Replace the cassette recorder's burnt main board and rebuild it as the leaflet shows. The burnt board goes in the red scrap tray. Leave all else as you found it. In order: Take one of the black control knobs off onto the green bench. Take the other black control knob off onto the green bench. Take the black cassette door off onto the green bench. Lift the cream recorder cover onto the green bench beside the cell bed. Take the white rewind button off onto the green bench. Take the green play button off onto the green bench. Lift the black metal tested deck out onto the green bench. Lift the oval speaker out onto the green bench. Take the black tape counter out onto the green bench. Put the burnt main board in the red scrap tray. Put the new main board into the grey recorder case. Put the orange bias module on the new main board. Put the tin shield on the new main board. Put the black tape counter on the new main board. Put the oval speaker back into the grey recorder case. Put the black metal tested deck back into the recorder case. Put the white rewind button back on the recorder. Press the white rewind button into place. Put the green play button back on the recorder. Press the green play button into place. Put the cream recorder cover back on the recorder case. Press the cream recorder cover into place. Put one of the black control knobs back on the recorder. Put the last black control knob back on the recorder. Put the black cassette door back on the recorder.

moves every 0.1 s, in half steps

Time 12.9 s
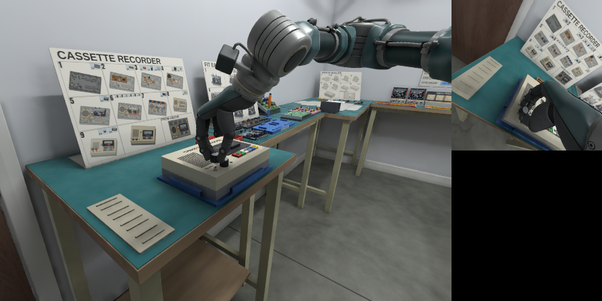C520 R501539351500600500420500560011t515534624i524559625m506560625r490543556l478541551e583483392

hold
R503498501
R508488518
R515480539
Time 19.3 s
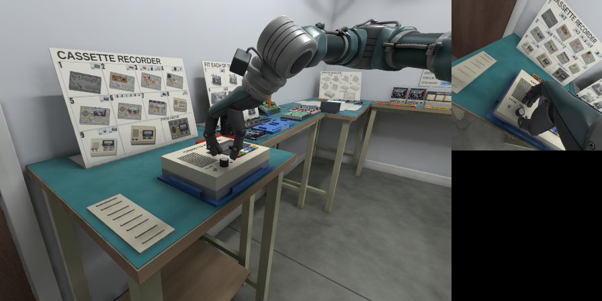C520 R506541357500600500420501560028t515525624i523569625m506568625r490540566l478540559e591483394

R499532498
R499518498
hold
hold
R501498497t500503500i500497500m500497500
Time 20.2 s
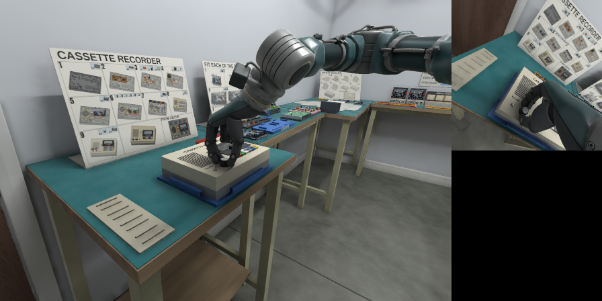C520 R506544357500600500420500560017t515531624i523563625m506562625r490540566l478540559e591486394

Rt500499500i500495500m500495500
Rt500501500i500499500m500499500
Rt501511497i499496498m500496498r500500499l500500499
Rt502521493i499492497m500493496r500500497l500500497
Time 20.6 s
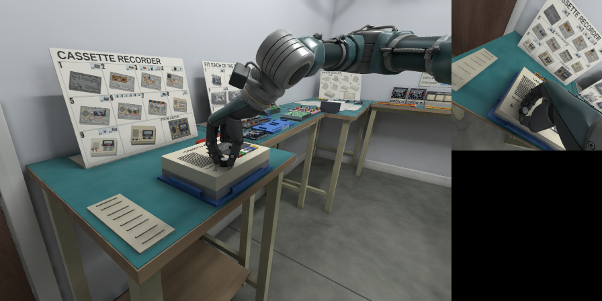C520 R506544357500600500420500560013t515532624i523560625m506560625r490540565l478540559e591486394

Rt503526490i498489496m499489494l501500497
Rt503524491r500500497
Ri498488496r500500497l501501498
Rl500500498
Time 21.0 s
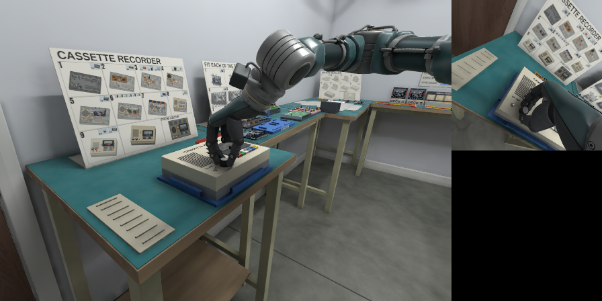C520 R506544357500600500420500560011t515533624i524560625m505559625r490540561l479540555e591486394

Rr500500497l500500498
Rt503524491i498489496m500490496l500500498
Rr500501497l500501498
R499494498
R499490498l500501498
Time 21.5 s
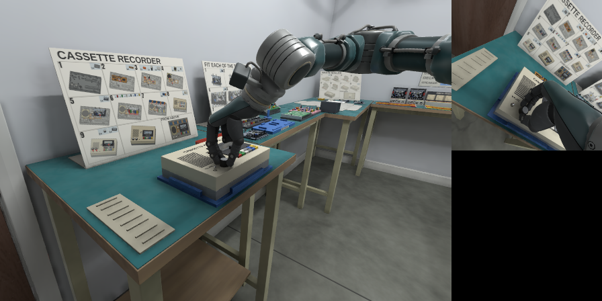C520 R506544357500600500420500560011t515533624i524559625m506559625r490541558l478541553e591486394

R499486498r499501498
R500482496
R500478496
R500478496t503523491r500502499
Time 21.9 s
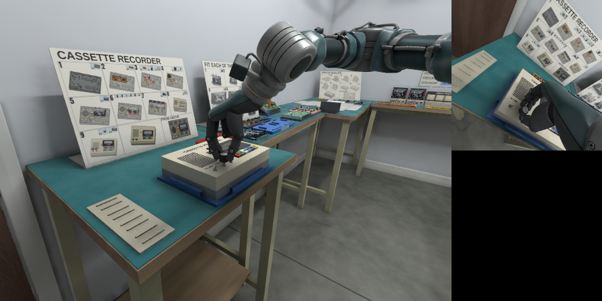C520 R506541357500600500420500560011t515534624i524560625m506559625r490542556l478541551e591484394

hold
hold
hold
hold
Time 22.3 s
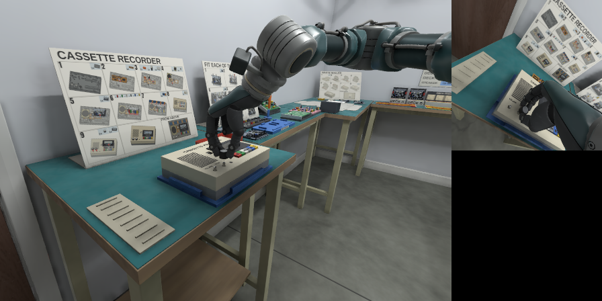C520 R506539357500600500420500560011t515534624i524560625m506559625r490543556l478541551e591484394

R506488515e520490500
R512478534
R524482561
R531494582
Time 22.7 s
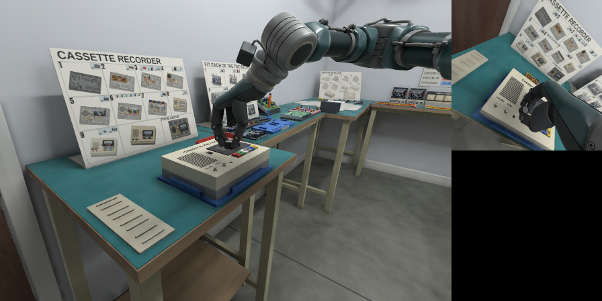C520 R509537367500600500420500560011t515534624i524560625m506559625r490543556l478541551e599483394

R534500594
R535500596e583512495
R535498596e575510492
R535498596e570508490
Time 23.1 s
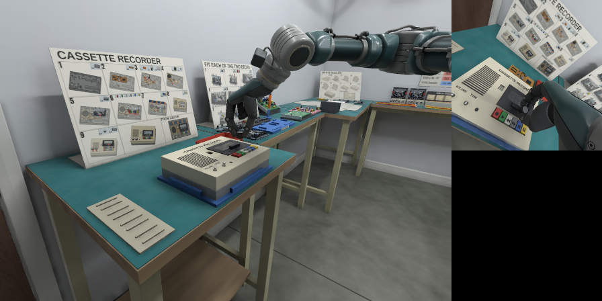C520 R517537388500600499420501560011t515534624i524560625m506559625r490543556l478541551e616486393

R535498596
R535498596i497487495m500489494
R535500596
R534504594501500502500
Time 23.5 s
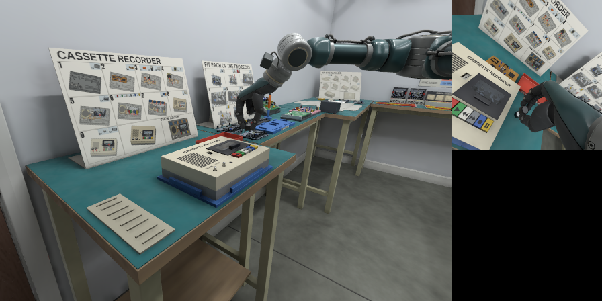C520 R523537406501600499420501560011t515533624i523560625m506559625r490543556l478541551e627488391

R528522581
R522544562
R512564534
R504574509e498512501
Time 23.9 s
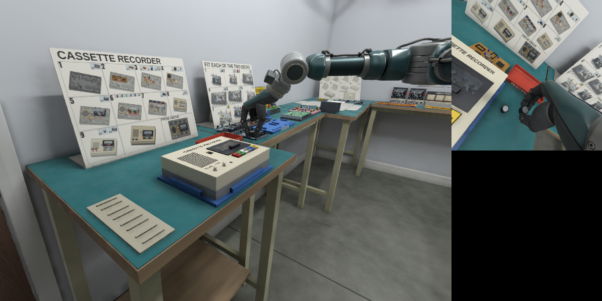C520 R528548421500600499420500560011t515533624i523560625m507559625r490543556l478541551e630492390

R501570497
R498556496
R501542497
R501526497
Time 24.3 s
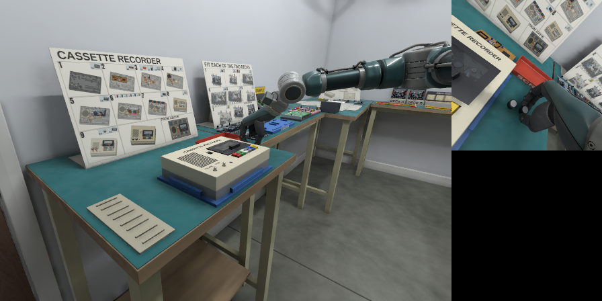C520 R528559420500600499420500560011t515533624i523560625m507559625r490543556l478541551e629494391

R501512497
hold
hold
Rt501512496i499494498m500495498
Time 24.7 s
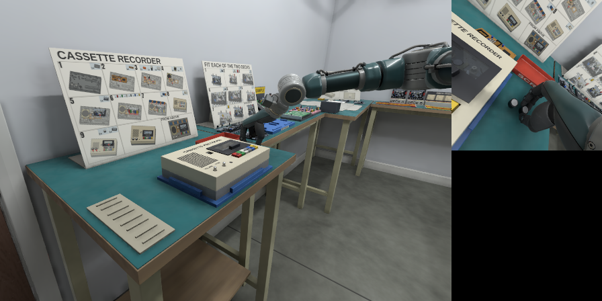C520 R528560420500600500420500560011t515533624i523560625m507559625r490543556l478541551e629494391

Rt500501500i500499500m500499500
Rt500499500i500501500m500501500
Rt500499500i500502500m500502500
Rt500499500i500502500m500502500
Rt500498500i500503500m500503500
Rt500493500i500506500m500507500r500498504l500499502
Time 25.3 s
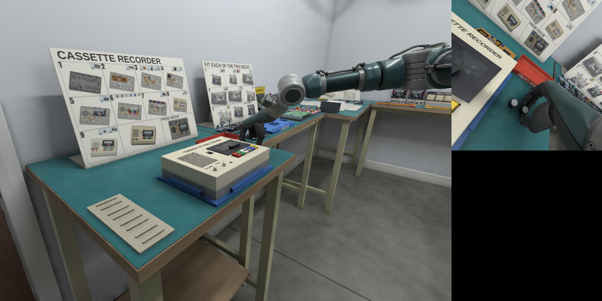C520 R528560420500600500420500560017t515531624i524563626m507562625r490543556l478541551e629494391

Rt500492500l501498505
Rt500493500r500498507
Rt500496500r500500504
R499486498r500500504l500500502
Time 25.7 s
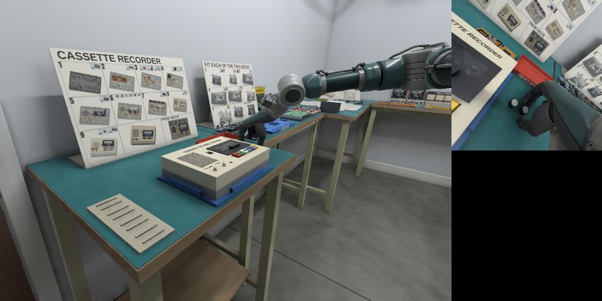C520 R528560420500600500420500560030t515523624i524568626m507568625r490541562l479539556e629494391

R499460498t501500500r500500502l500500502
R500430496t500502500r500500502
R499406494r500500502l500500502
R491406478t500505500i500496500m500496500r500499502
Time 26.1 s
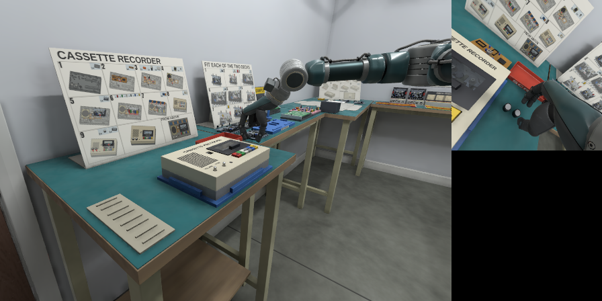C520 R528550420500600500420500560030t515524624i524568626m507568625r490541564l478539558e630492390

R477426447t500505500e488476503
R463456418t500502500i500498500m500499500e473480507
R456480403t501509498i499495499m499496499r500500498l501500499e463484510
R455494400t500501500i500498500m500499500r500500499l501500500e455488511
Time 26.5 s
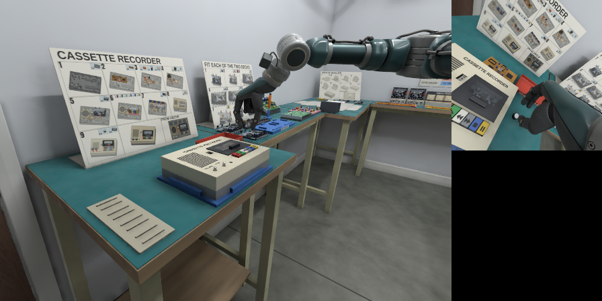C520 R523537408500600500420500560022t515528624i524565626m507566625r490540566l478539559e625487392

R457498401t500508498i500495499m500496499r500500499l500500499
R462500412t499497501i501502500m500501501r500500501l500500501
R471500432499500498500
R482500458
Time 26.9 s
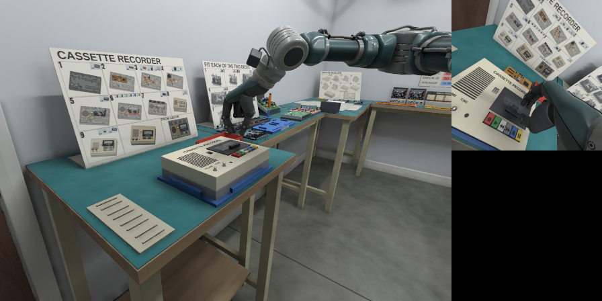C520 R513536388500600500420500560017t515531624i524563625m506564625r490540566l479539559e615486394

R493500479
hold
hold
hold
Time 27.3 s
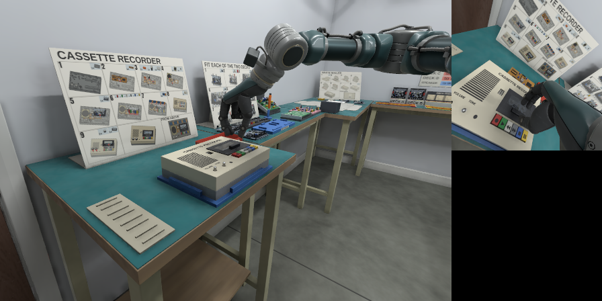C520 R512536385500600500420500560020t515529624i524564625m506564626r490540566l479539559e613485394

R500516500
R502532499
R502538499
R501530497
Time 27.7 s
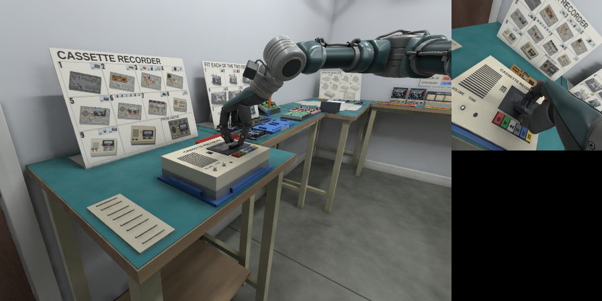C520 R513543386500600499420501560020t515529624i524564625m506564626r490540566l479539560e613488394

R501518497
hold
hold
Rt500503500i500498500m500497500
Rt500505500i500496500m500495500
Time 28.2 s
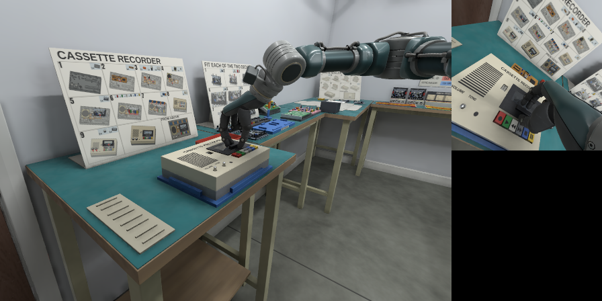C520 R513544386500600500420500560017t515531624i524563625m506563626r490540566l479539560e613489394

Rt500505500i500496500m500495500
Rt500505500i500495500m500495500
Rt500504500i500495500m500495500
Rt500505500i500495500m500494500
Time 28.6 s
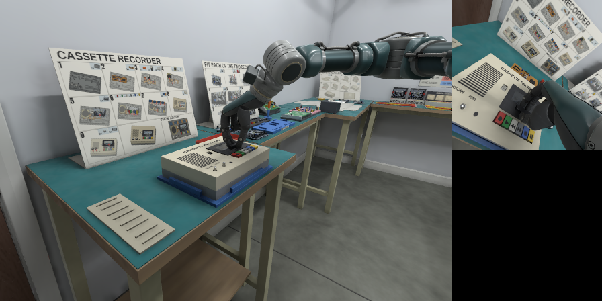C520 R513544386500600500420500560008t515535625i524558626m506558626r490540566l479539560e613489394

R500502496t500502499i499499500m500498499
Rt501508497i499497498m500496497r500500499l500500499
R500502496500498500500t502515495i498495498m500493496r500500497l500500497
Rt502517494i498492497m499491496l501500497
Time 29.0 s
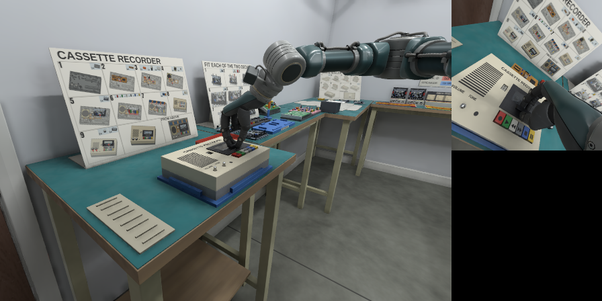C520 R513544386500600500420500560006t515537624i524558625m507557625r490540564l478539558e613489394

Rr500500497
Rt502516494m499491496r500500497l501501498
R501500497i499492497l501500498
Rr500500497l500500498
Rr500500497l500500498
hold
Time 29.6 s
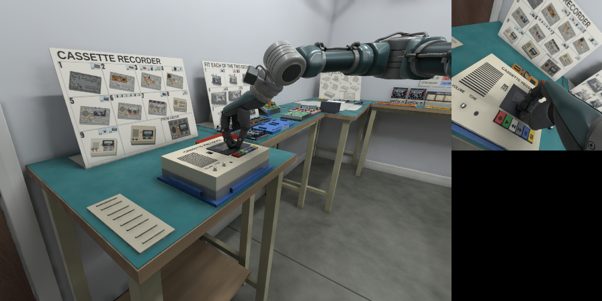C520 R513544386500600500420500560005t515537624i524557625m506557625r490540560l479540554e613489394

R499496498r500501498l500501498e504492500
R499490498
R499486498
R501482497r499501499l500501499
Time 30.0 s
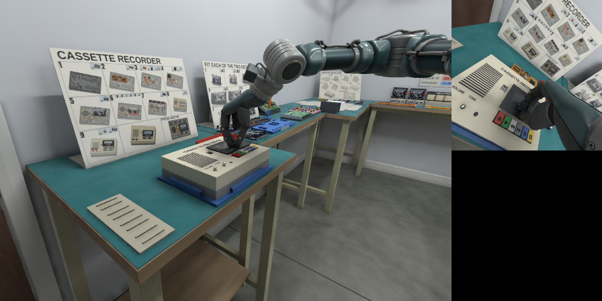C520 R513543386500600500420500560005t515537624i524557625m506557625r490541558l479541552e613487394

R501480497
R498480496
R498486496t501516494r500501499
hold
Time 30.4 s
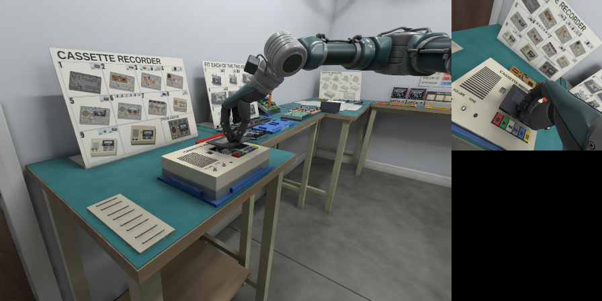C520 R513539386500600500420500560005t515537624i524557625m506557625r490542557l478542551e613486394

hold
hold
R517490510
R539482525
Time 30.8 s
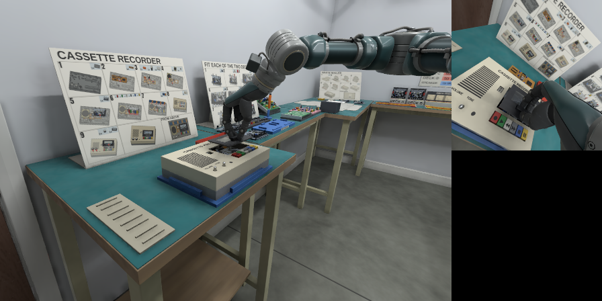C520 R515538388500600500420500560005t515537624i524557625m506557625r490542556l478542551e615486394

R566484541
R580492550
R574498546
R557500536
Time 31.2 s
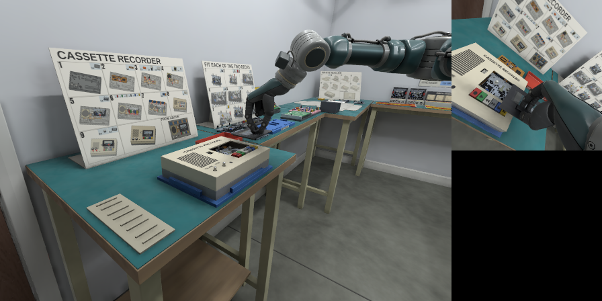C520 R530537397500600499420500560005t515537624i524557625m506557625r490542556l478542551e632489389

R548500530
R548500531502502499500
R563510540
R573524547
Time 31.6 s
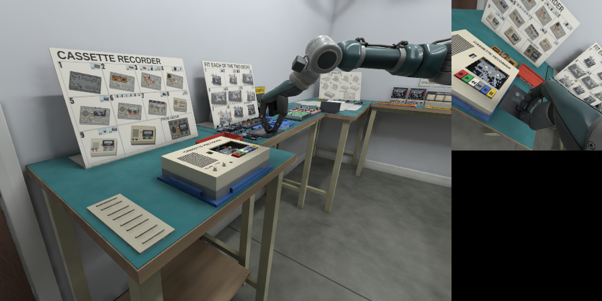C520 R542538406500600500420500560005t515537624i524557625m506557625r490542556l478542551e643491384

R554550535
R527572517
R506576504
R502568499
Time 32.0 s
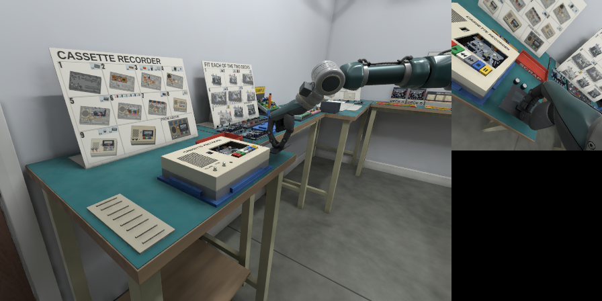C520 R548553410500600500420500560005t515537624i524557625m506557625r490542556l478542551e649494381

R501550497
R500532496
R498514496
hold
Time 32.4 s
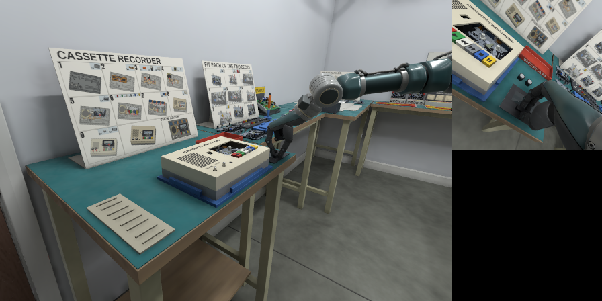C520 R548559410500600500420500560005t515537624i524557625m506557625r490542556l478542551e649495381

R501502497
hold
Rt501512496i499494498m500494498r500501499
Rt500504499i500498499m500498499r500501500
Rt500499500i500501500m500501500r500499500
Rt500499500i500501500r500499500
Rt500498500i500502500m500502500
Rt500497500i500502500m500503500
Rt500494500i500505500m500506500r500500502l500499501
Rt500492500r500499504l500499504
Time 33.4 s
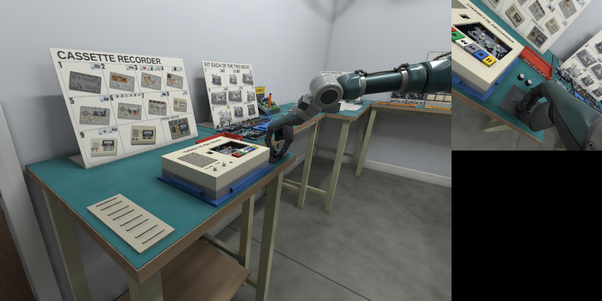C520 R548559410500600500420500560011t515535624i524561625m506561625r490542557l478541551e649495381

Rt500492501r500499503l500499503
Rt500493501i500502500r500499506l501499506
R501496497t500494501i500502500m500502500
R501472497t500497501r500500504
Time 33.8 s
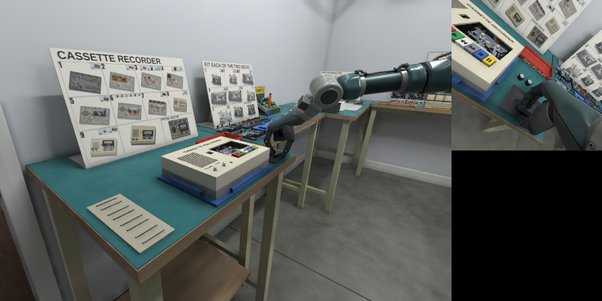C520 R548559410500600500420500560022t515527624i524564625m506564625r490540563l479540558e649495381

R498442496t500502500r500500502
R492414492500504500500m500499500r500500502l500500501
R485404485500512500500t500499500i500504500m500503500
R470426476500524500500t500492500i500509500m500509500
